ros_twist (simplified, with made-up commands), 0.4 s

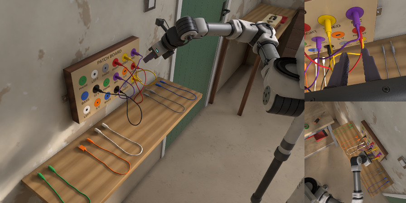R 743 -131 1125, 66 -15 -74, -23 -97 0, 24. Base. Camera 417 737 1608, 26 -75 -61, -93 -36 5

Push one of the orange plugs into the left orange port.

twist: {linear: {x: -0.074, y: 0.191, z: 0.080}, angular: {x: -0.01, y: -0.06, z: -0.02}}
gripper: {position: 0.024}
cmd_vel: {linear: {x: 0.000, y: 0.000}, angular: {z: 0.000}}
